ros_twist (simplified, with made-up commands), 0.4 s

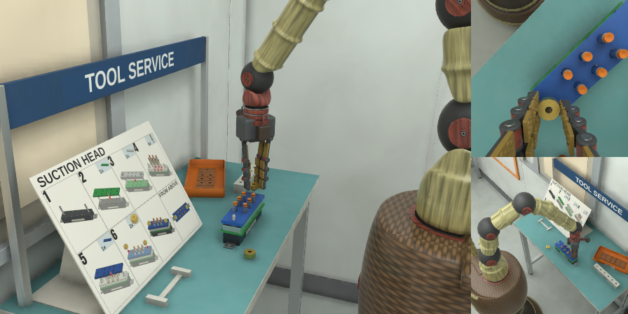R 532 -136 102, -1 0 -100, 57 82 0, 25. Base. Camera 45 985 605, 41 -85 -34, -90 -44 3

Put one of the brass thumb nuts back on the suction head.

twist: {linear: {x: 0.000, y: 0.002, z: -0.021}, angular: {x: 0.00, y: 0.00, z: 0.00}}
gripper: {position: 0.019}
cmd_vel: {linear: {x: 0.000, y: 0.000}, angular: {z: 0.000}}
